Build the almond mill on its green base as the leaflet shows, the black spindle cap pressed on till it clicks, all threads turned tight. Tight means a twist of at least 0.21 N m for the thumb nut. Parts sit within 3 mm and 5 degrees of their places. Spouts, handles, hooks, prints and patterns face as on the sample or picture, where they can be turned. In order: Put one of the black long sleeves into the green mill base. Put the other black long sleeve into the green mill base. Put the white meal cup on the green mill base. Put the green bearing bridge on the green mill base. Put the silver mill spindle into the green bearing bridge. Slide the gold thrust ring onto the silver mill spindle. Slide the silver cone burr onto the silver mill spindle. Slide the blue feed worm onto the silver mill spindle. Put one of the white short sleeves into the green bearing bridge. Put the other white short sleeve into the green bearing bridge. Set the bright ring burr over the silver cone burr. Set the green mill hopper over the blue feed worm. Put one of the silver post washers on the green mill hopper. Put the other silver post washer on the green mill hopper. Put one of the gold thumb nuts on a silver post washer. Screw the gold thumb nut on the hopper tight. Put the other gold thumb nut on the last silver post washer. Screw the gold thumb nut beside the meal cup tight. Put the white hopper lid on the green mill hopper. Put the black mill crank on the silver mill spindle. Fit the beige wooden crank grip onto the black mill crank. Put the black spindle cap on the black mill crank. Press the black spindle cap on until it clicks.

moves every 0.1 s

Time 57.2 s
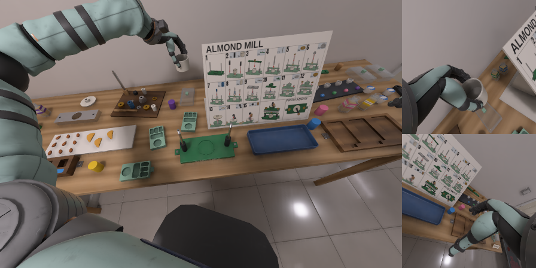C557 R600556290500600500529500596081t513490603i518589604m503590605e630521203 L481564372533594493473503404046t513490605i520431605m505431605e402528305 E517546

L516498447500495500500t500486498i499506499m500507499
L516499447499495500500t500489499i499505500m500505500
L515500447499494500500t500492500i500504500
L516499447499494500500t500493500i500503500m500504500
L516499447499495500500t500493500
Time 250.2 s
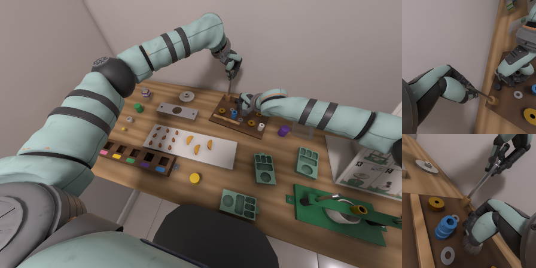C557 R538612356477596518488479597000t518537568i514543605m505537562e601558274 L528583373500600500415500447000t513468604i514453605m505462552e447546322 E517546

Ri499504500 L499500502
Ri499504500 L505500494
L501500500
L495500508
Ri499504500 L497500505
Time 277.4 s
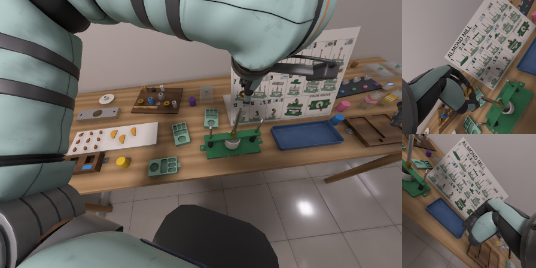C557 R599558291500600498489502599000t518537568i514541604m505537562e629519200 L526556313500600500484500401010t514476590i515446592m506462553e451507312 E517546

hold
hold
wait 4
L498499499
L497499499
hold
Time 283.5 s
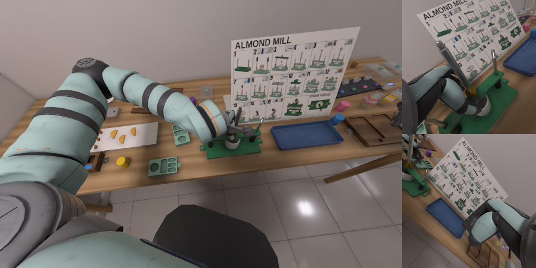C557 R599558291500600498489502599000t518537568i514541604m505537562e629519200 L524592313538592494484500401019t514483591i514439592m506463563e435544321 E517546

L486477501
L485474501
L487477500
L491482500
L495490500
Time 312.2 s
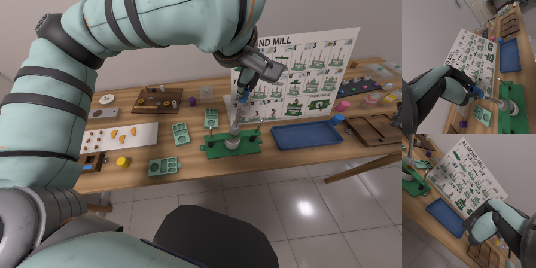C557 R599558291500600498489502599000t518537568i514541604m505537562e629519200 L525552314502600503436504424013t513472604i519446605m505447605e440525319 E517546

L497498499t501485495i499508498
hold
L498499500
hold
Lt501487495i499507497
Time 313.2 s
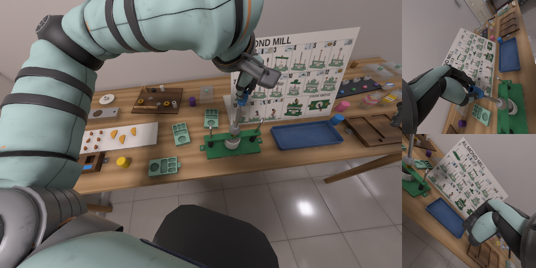C557 R599558291500600498489502599000t518537568i514541604m505537562e629519200 L525554313502600503436504424013t513472604i520446605m505446605e440526319 E517546

L498504497
L498503497t501487495m500506497
L499503498
L499504499
L498504499t501485495m499507498
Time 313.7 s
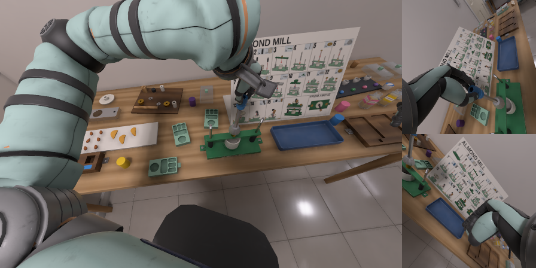C557 R599558291500600498489502599000t518537568i514541604m505537562e629519200 L524557312502600503436504424013t513472603i520446605m506446605e440527320 E517546

L498504499t501484494i498509497
L499504499
L499504499m500508497
L499504499i499509497
L498504499
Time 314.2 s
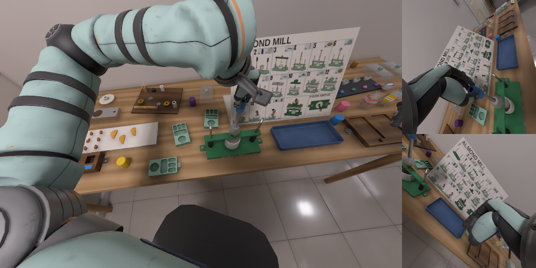C557 R599558291500600498489502599000t518537568i514541604m505537562e629519200 L524560312502600503435504424013t513472603i519446605m505446605e439529320 E517546

hold
hold
Lt501485495m500507498
hold
L499500499
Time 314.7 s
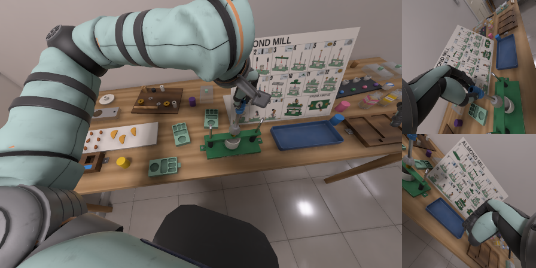C557 R599558291500600498489502599000t518537568i514541604m505537562e629519200 L524560312502600503436504424013t513472604i520446605m505447606e439530320 E517546

L499508499t501486495i499507498m500506497
L499517499t501487495
L499524499t501488496i499506498m500505498
L499527499e500526503
L499524499t502486495i499507498m500506498
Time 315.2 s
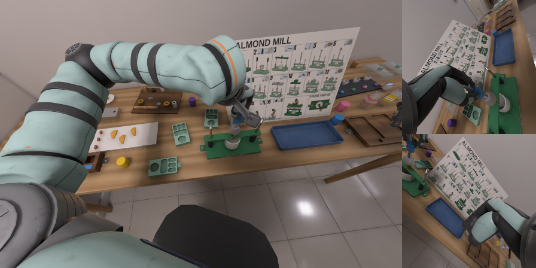C557 R599558291500600498489502599000t518537568i514541604m505537562e629519200 L524572312502600503436504424014t513472604i520446605m505446605e439538321 E517546

L499519499t502485495i499508498
L499513499
L498508499t501489496i499506498m500505498
Lt500496499i499502499m500502499
Lt500501500i500499500m500499500
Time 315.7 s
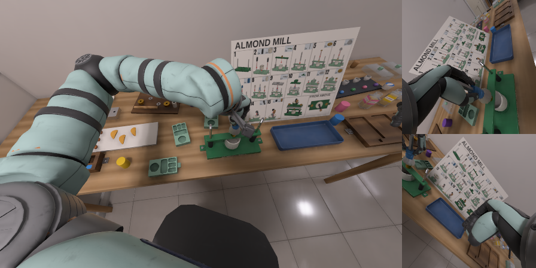C557 R599558291500600498489502599000t518537568i514541604m505537562e629519200 L524578312502600503435504424015t513473604i520445605m506446605e439543321 E517546

Lt500501500i500499500m500499500
Lt500502500i500498500m500498500
Lt500502500i500497500m500497500
Lt500506500i500494500m500494500
Lt500506500i500495500
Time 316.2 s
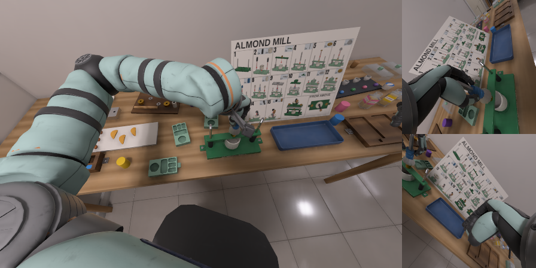C557 R599558291500600498489502599000t518537568i514541604m505537562e629519200 L524578312502600503436504424024t513477604i520440605m506441605e439543321 E517546

L499499499t500506500i500498500m500497500
hold
hold
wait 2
L499489500
L499477500
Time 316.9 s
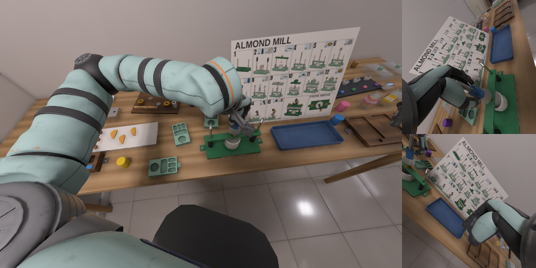C557 R599558291500600498489502599000t518537568i514541604m505537562e629519200 L524576312502600503436504424030t513482604i520440605m506439605e439542321 E517546

L499466499
L497459500t500502500i500498500m500498500
L488458508500499500500
L478463517500497500500e478484494
L469477526500495500500e470498494
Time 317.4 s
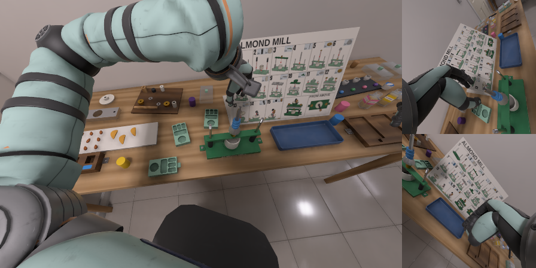C557 R599558291500600498489502599000t518537568i514541604m505537562e629519200 L520556316502600503437504422033t513483604i520438605m506437605e434529319 E517546

L463492532500493500500
L460498534500493500500
L460499534500493500500
L461499534501492500500
L461499534501493500500
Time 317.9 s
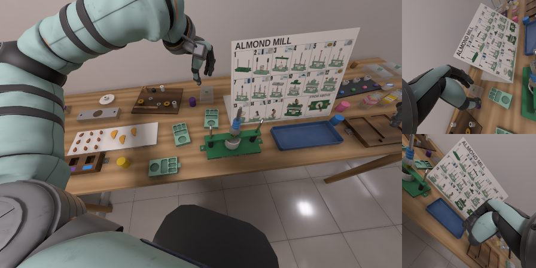C557 R599558291500600498489502599000t518537568i514541604m505537562e629519200 L499555335502600503448504415033t513483604i520438605m506437605e414532313 E517546

L461499534500493500500
L461499534500493500500e478509488
L461499534501493500500
L461500533501493501500
L462505532500493501500
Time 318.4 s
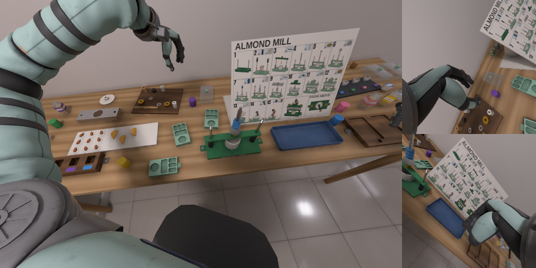C557 R599559291500600498489502599000t518537568i514541604m505537562e629519200 L477555355502600504460504409033t513483604i520438605m506437605e401536306 E517546

L465513531500493500500
L473527523501495500500
L483540514501497500500
L492547507
L498549501
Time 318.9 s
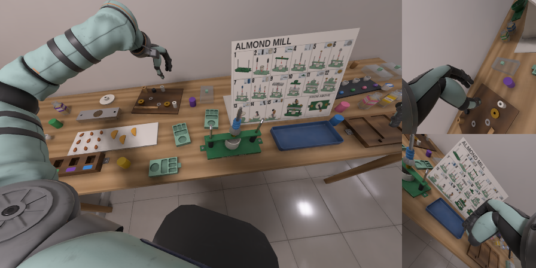C557 R599559291500600498489502599000t518537568i514541604m505537562e629519200 L465573366502600504467504406033t513483604i520438605m506437605e395544302 E517546

L500548498
L501543498
L500533499
L500522499
L500510499
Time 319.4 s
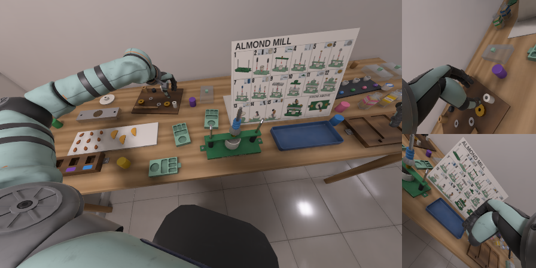C557 R599559291500600498489502599000t518537568i514541604m505537562e629519200 L465594366502600504467504406033t513483604i520438605m506437605e394553300 E517546

hold
hold
hold
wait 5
L501498499
hold
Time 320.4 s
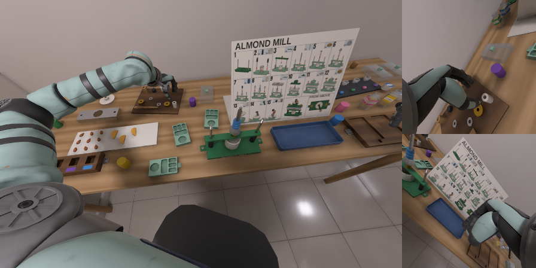C557 R599559291500600498489502599000t518537568i514541604m505537562e629519200 L465595366502600504467504406033t513483604i520438605m506437605e395554301 E517546

hold
hold
L499509498500499500500
L499519498
L500524499
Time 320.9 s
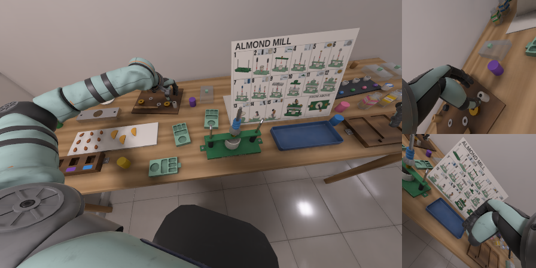C557 R599559291500600498489502599000t518537568i514541604m505537562e629519200 L465601366502600504468504405033t513483604i520438605m506437605e395556300 E517546

L499525499501500501500t500498500i500502500m500503500
L499519499t500496500i500504500m500505500
L500512499i500504500m500505500
L500505499t500500501i500499500m500501500
Lt501493499i500503500m499504499
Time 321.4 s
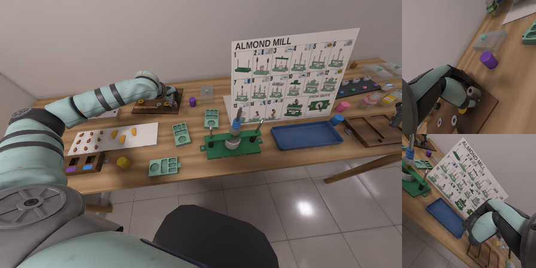C557 R599559291500600498489502599000t518537568i514541604m505537562e629519200 L465609366501600504468505405027t513481604i520440605m506442605e395561300 E517546

Lt500500501i500502500m500501500
Lt500496500i500504500m500505500
Lt499497500i500504500m500504500
L499499499t500495500i500504500m500505500
Lt500496500i500504500
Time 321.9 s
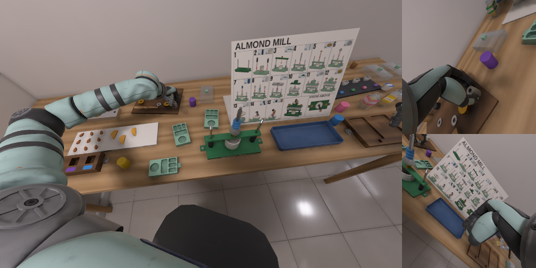C557 R599559291500600498489502599000t518537568i514541604m505537562e629519200 L465609366501600505468505405016t513475604i520446605m505447605e395561300 E517546

Lt501492498i499503499m500504499
Lt502484494i499507497m499508496
Lt501489496i499504498m500505497
hold
L500498499t500489497i499505499m500506498
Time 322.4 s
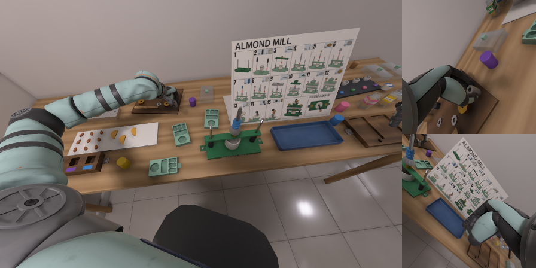C557 R599559291500600498489502599000t518537568i514541604m505537562e629519200 L465609366501600505468505405012t514472603i520447604m505448604e395561300 E517546

Lt500486495i499507498m499508497
Lt500485495
L500494499i499508498m500509497
L500487499t500486495
L499479499t500487496i499507498m500508497
